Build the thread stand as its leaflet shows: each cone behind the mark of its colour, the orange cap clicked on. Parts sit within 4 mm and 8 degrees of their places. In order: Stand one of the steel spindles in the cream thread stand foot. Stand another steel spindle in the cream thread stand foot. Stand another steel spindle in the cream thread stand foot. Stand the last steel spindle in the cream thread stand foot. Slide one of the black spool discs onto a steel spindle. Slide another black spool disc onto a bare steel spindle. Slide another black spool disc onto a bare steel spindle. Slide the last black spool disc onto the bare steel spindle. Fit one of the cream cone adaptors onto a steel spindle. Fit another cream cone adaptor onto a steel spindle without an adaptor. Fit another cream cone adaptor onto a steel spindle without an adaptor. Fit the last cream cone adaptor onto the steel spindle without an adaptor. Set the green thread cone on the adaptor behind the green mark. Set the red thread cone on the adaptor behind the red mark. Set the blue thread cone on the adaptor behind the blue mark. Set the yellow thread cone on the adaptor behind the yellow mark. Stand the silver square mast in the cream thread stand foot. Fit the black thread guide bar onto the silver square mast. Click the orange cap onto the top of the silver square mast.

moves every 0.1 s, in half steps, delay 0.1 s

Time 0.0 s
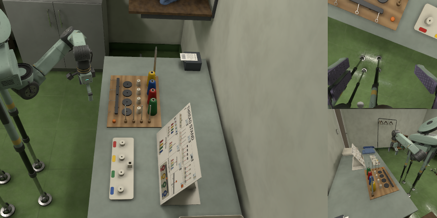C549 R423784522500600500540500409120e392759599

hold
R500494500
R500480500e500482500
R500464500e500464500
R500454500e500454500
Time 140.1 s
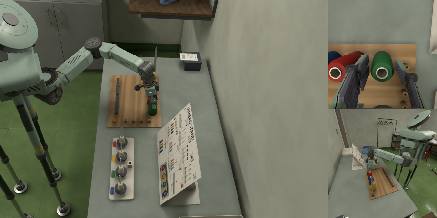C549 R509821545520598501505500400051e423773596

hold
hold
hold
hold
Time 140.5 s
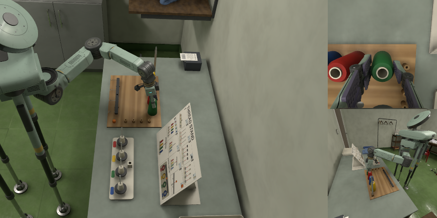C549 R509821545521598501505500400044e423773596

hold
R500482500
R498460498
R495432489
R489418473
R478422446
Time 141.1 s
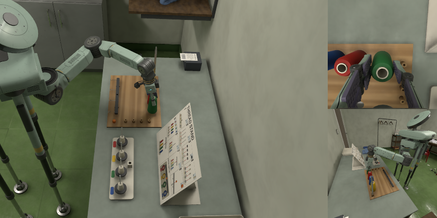C549 R508809543521598501505500400044e423767595

R470432425
R467440415
R464440413
R462442412
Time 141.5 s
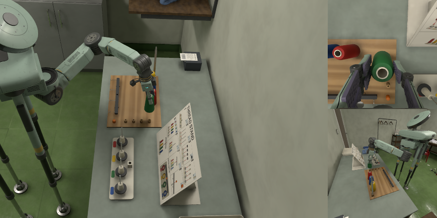C549 R502798529521598501505500400044e427758588

R462442412
R464448413
R466452409
R466462405
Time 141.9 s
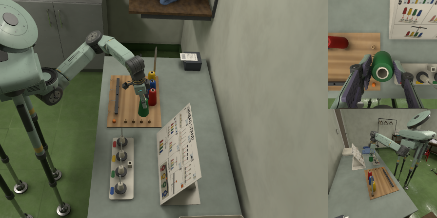C549 R494786510521598501505500400044e432749579

R467472401e546494443
R466484395e551502436
R468496395
R469500397
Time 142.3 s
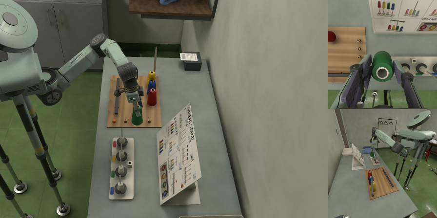C549 R487781486520598501505500400044e441746566

R468498395e540496423
R468500395e545510417
R468502393e539506413
R468500395
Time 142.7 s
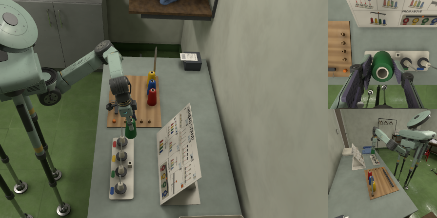C549 R481781467520598501505500400044e449746548

R469498401
R472500410
R478500424
R486500449
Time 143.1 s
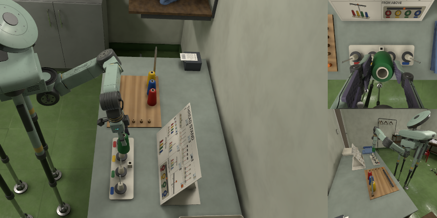C549 R475781447520598502505501400044e451744531

R490500467
R496500484
hold
hold
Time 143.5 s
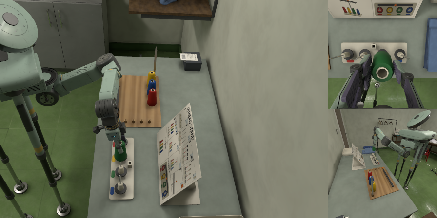C549 R473781441520598501505500400044e452743527

hold
R498518500
R498538500
R500560500
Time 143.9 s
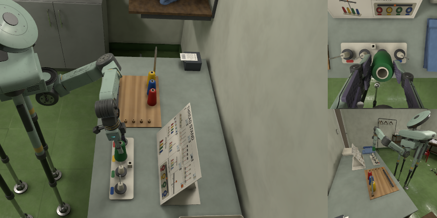C549 R473784441520598501505500400044e452745528

R500572502
R500578500
R500574500
R500570500
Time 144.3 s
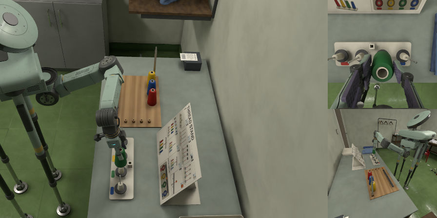C549 R473799441521598501505500400044e455751530

R500566502
R500548502
R500534500
R498522498
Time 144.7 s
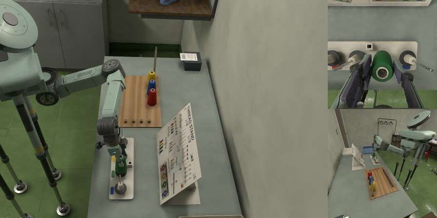C549 R473812441520598501505500400044e457756531

R500518500
R500510500
hold
hold
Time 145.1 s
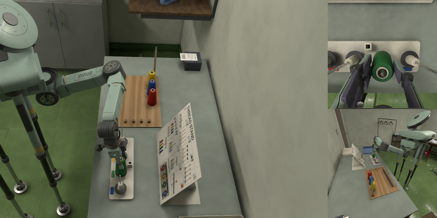C549 R473814441521598501505500400044e458757531

R500502500500500500512
hold
hold
hold
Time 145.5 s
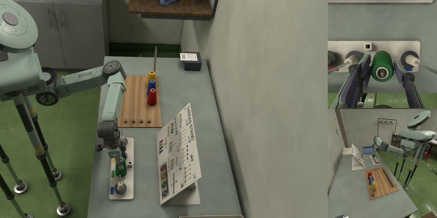C549 R473814441521598501505500400054e458757531

hold
hold
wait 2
R500480500
R500460502
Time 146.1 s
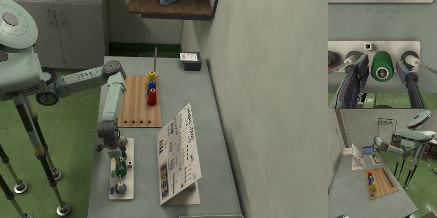C549 R473812441521598501505500400056e458757531

R503438510
R506430521
R515444549
R523470578
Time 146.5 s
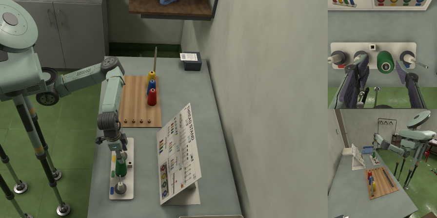C549 R474801446521598501505500400056e455751535

R529490599
R529498603
R530500607
R530500609
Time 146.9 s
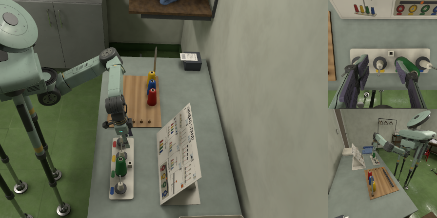C549 R480799467521598501505499400056e450753554

R530500609
R530502607
R532502607
R532504609
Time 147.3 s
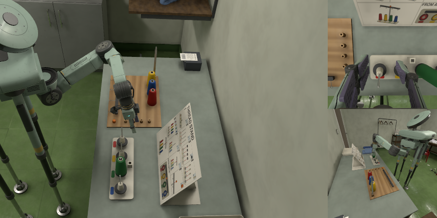C549 R487799490521598500505499400056e442757573

R530504607
R530506607
R530508607
R532512605
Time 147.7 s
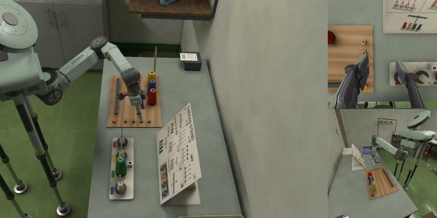C549 R493801513521598500505499400056e432762586

R532514605
R530514607e460528541
R530514609e464530536
R530514609
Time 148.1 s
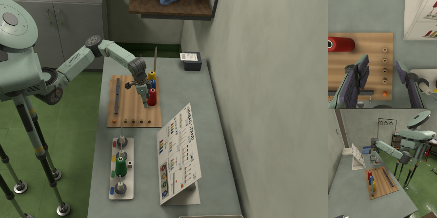C549 R500804538520598500505499400056e424768595

R530514605
R529514601
R526512592
R520510574
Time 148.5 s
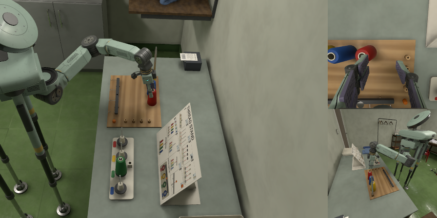C549 R505806556520598500505499400056e418772600

R516508555
R510504533
R506502515
hold
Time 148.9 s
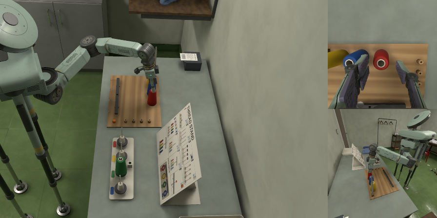C549 R508808565520598501505500400056e416773601

hold
hold
hold
R500512500
R500528500
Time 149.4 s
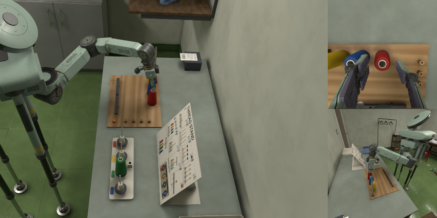C549 R508808565521598501505500400056e416773601

R500542500
R500548500
R500546500
R500538500
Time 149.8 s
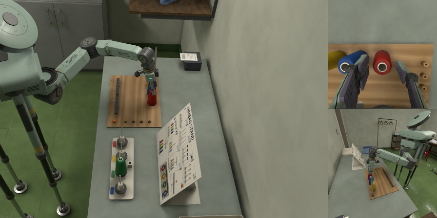C549 R508816565521598501505500400056e416778602

R500524500
R500514500
R500506500
hold
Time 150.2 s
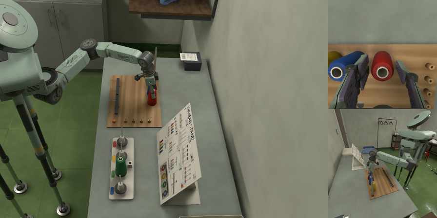C549 R508821565521598501505500400056e415780602

hold
R500500500500500500479
hold
hold
hold
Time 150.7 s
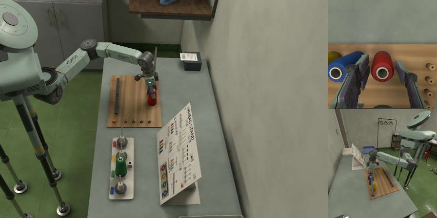C549 R508821565521598501505500400044e415780602

hold
hold
hold
hold
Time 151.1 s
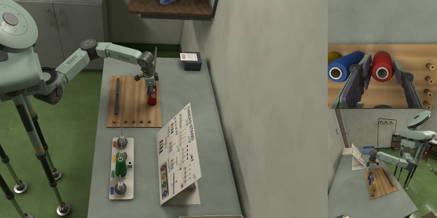C549 R508821565521598501505500400044e415780602

R500482500
R498462498
R495438487
R487426471
R476432448
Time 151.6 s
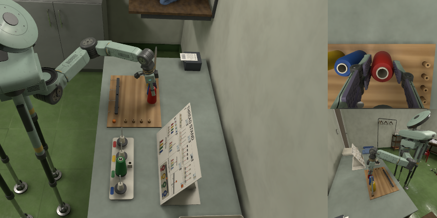C549 R507810562521598501505500400044e416774601

R464444425
R458454412e513476487
R458458410
R458460408
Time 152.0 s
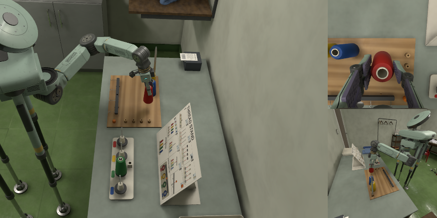C549 R498800545521598501505500400044e418768598

R458460410
R456460410
R456458408
R456460408
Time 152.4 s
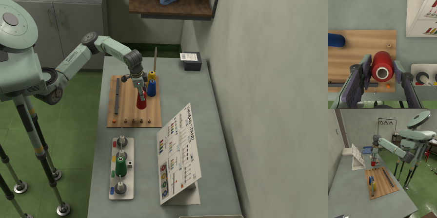C549 R490792529521598501505500400044e423760592

R458460410
R458462408
R456466408
R455474404
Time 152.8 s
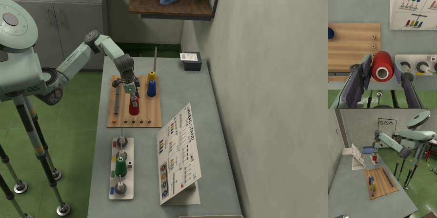C549 R482784509521598501505500400044e429751583

R456482408
R461492420
R469496435
R479500452e521494470
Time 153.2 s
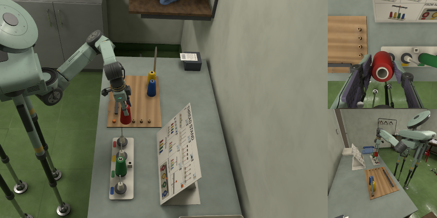C549 R473781491521598501505500400044e434745573

R487500471e520506480
R492500485e513508491
Re506504497
hold
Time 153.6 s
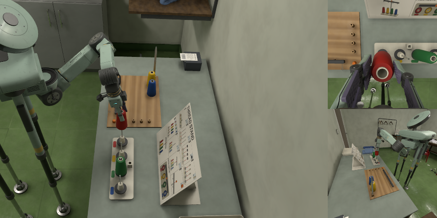C549 R470781486521598501505500400044e437745570

hold
R502518502
R502540502
R500560500
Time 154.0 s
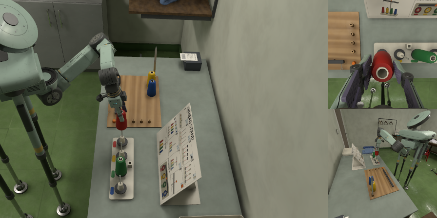C549 R470784486521598501505500400044e438747571

R500572500
R498578500
R500576500
R500570500
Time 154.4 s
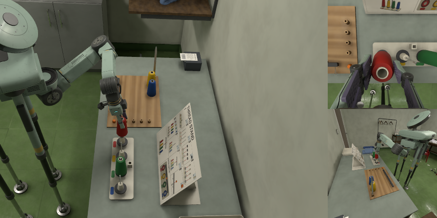C549 R470799486521598501505500400044e440753573

R500564500
R498548500
R498532500
R500522500
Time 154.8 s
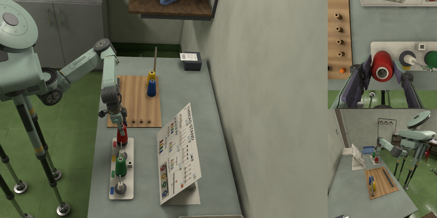C549 R470811486521598501505500400044e441758574

R500518500
R500510500
R500504500
hold
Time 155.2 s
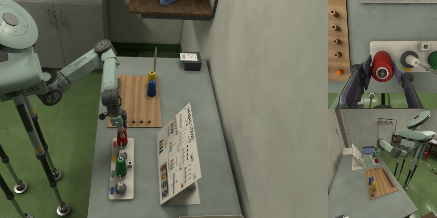C549 R470814486521598501505500400044e441759574

hold
R500502500500500500512
hold
hold
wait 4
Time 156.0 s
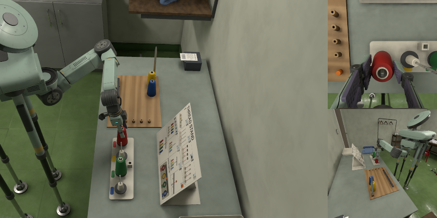C549 R470814486521598501505500400047e441759574

hold
hold
hold
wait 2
R500480500
